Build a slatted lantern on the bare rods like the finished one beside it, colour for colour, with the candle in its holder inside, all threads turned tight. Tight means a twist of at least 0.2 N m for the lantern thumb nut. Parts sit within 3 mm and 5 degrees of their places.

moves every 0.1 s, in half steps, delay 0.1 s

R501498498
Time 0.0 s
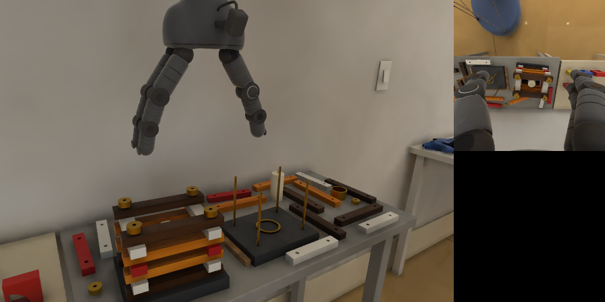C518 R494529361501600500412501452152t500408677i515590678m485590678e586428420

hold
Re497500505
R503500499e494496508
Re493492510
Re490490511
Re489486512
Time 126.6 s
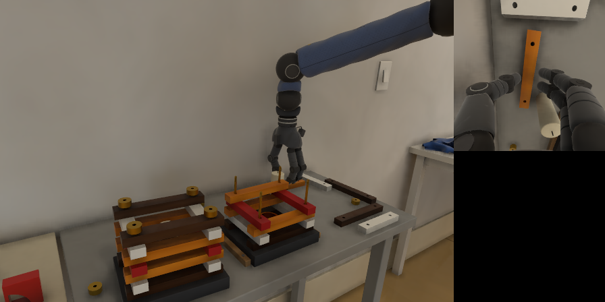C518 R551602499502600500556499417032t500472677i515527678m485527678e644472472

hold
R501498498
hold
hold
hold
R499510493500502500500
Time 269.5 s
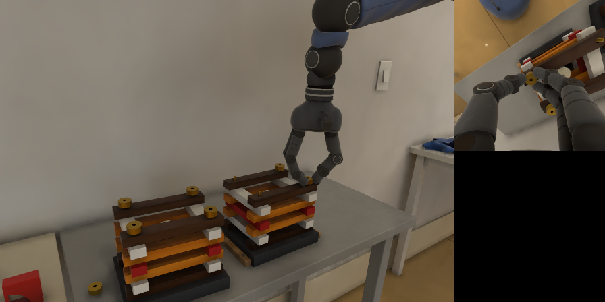C518 R552570424500600500400500509011t500483676i515515677m485517678e645452467

R500496500501518498500
R499496502500508500500
hold
hold
R500496500500514500500
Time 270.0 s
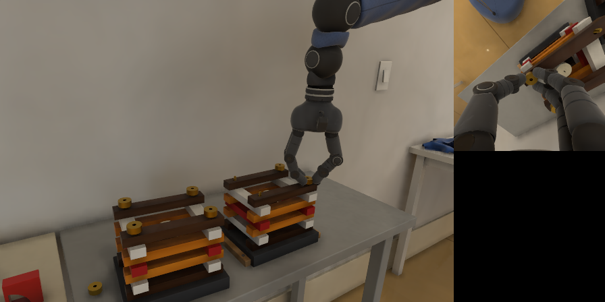C518 R552570424500600500401500516011t500483676i515515677m485517678e645451467

R500496500500524500500
R500496500500528500500
R500496500502528501500
R500496500503518499500
R499496502501508498500i500480491m500474488
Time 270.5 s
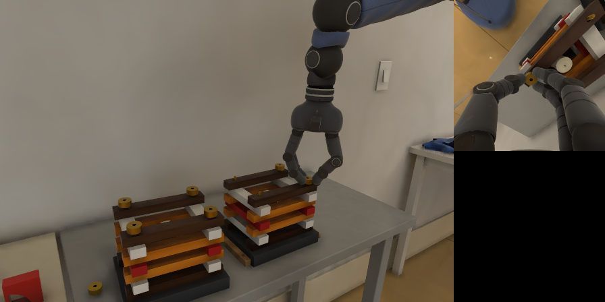C518 R552570424500600500406500535011t500483676i515515677m485518678e645452467

R499496502500504500500
hold
R499496502502504501500
R499496502500514500500
R500496500500524500500e507498499
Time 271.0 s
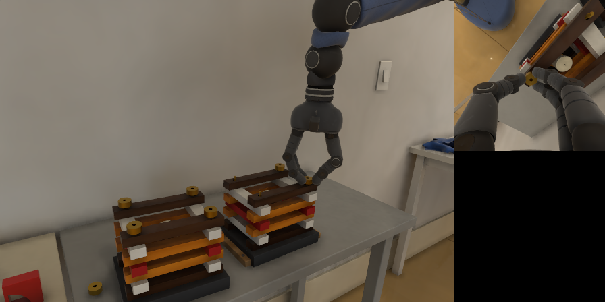C518 R552570424500600500407500537011t500482676i515515677m485518678e644452467

R500496500500530500500
R501496503502528501500t500529485i500482492m500472487
R501496503502518501500
R503496504500508500500i500486493
hold
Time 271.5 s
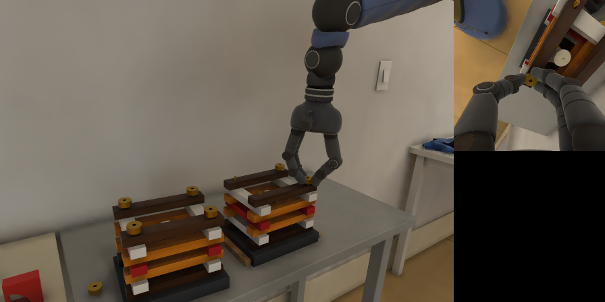C518 R551571423500600500416500555010t500483676i515511677m485519679e644452467

hold
Rt500522490i500490496m500477491
Rt500508497i500497498m500492497
Rt500499500i500501500m500501500
Rt500498500i500502500m500502500
R504496502t500497500i500503500m500503500
Rt500497500i500505500m500503500
Rt500491499i500514500m500508499
Rt500493500i500517501m500506499
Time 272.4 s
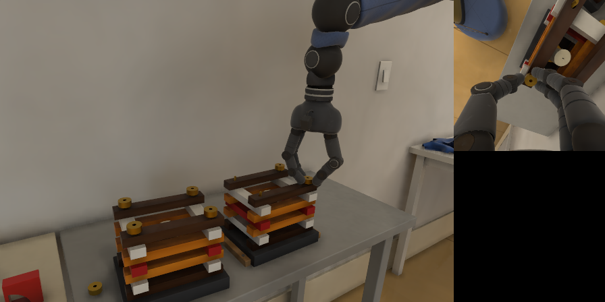C518 R551570423500600499417500555017t500479677i515513677m485523679e644452467

R502496501i500517501m500503499
Ri500506501
Ri500499500
Ri500496500
hold
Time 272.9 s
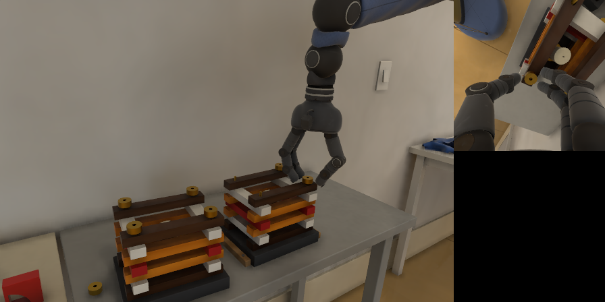C518 R552570424500600500417500556034t500472677i515530678m485528678e645452467

hold
R501494498500484500500
R501492498501464498500
R501492498503438499500e503496499
R498496499502418501500e505496498
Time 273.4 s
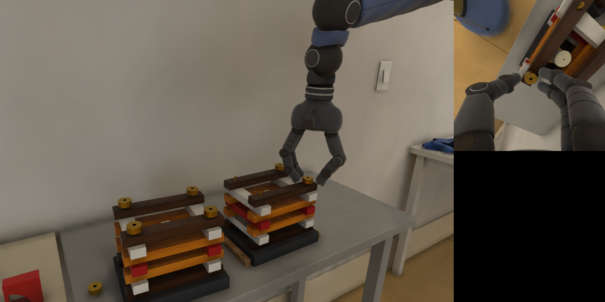C518 R552570424500600500410500544033t500472677i515527678m485528678e645451467

R500498500500408500500
R500498500500406500500e505498498
R500496500500408500500
R499496497503408499500
R499496497502406501500t500505500i500496500m500496500e503500499
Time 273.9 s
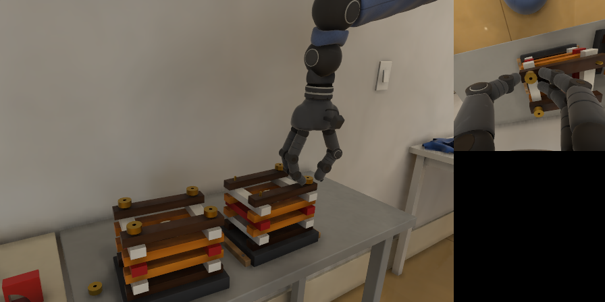C518 R552569425500600500410500456033t500472677i515527678m485528678e645450467

R498496499500406500500
R498498499500408500500t500505500i500496500m500496500e503498499
R499500497502426501500t500505500i500496500m500496500
R497500496502448501500t500505500i500496500m500496500
R499502497501472498500t500505500i500496500m500496500
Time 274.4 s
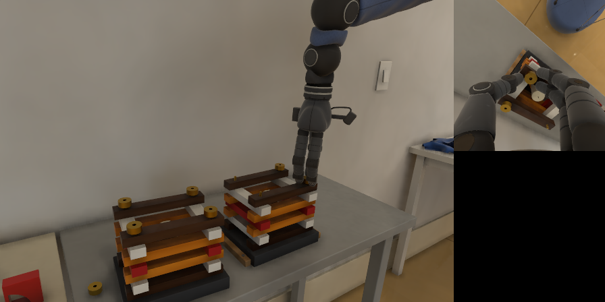C518 R551570425500600500464500407023t500477677i515523678m485523678e644448466

Rt500499500i500496500m500496500
R500498496500502500500t500499500i500496500m500496500
Ri500501500m500496500
R501498498502514501500m500495500
R501498498500528500500t500503499i500498500m500498500
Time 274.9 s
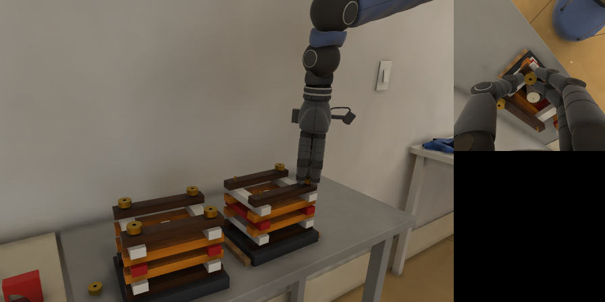C518 R551570425500600500474500403018t500478677i515519678m485518678e644449466

R502496496500536500500t500515494i500488496m500490496e506504501
R502498496500538500500t500525488i500480492m500481491
R502498496500538500500t500522490i500483493m500483492
R502496496500536500500t500522490i500484494m500483493
R500494496500524500500i500484494
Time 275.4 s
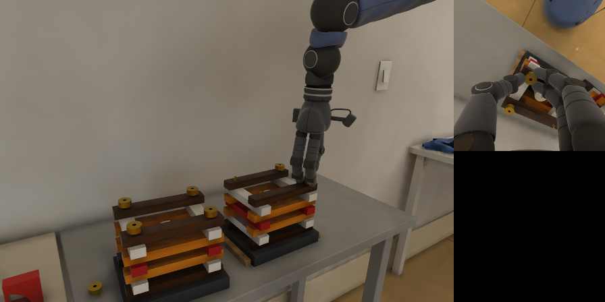C518 R551570425500600500446500416013t500481676i515517677m485516677e644449467

Rt500520492i500485495m500484494e504500500
R499496497t500522490i500484494m500482493
Rt500525488i500482492m500480491
Rt500528486i500480491m500478490
R499496497500510500500
